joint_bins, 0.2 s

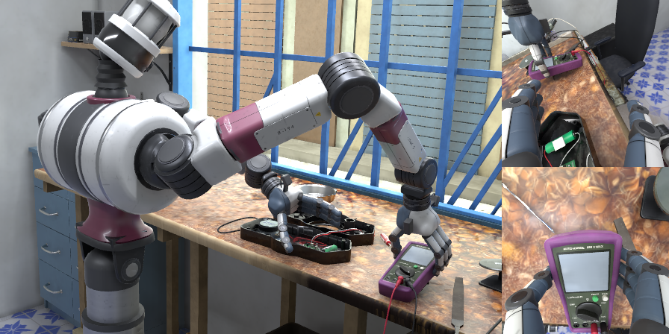R joints 135 40 2 89 -38 -32 82, 567 -469 1040, 26 3 -97, 12 -99 0, 89, tips 0 -54 146, 23 54 148, 0 53 147, -23 51 147. L joints 94 6 66 90 -23 -12 -5, 455 -236 1072, -6 -87 -48, -88 27 -39, 126, tips 0 76 145, 23 -74 147, 0 -74 147, -23 -74 147. Torso joints 316. Camera -713 -1167 1591, 69 68 -23, 71 -71 2

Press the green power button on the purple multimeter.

128 128 128 128 128 128 128 149 128 130 127 128 126 128 128 125 127 128 125 128 128 128 128 128 128 128 128 255 128 128 128 128 128 128 128 128 128 128 128 128 128
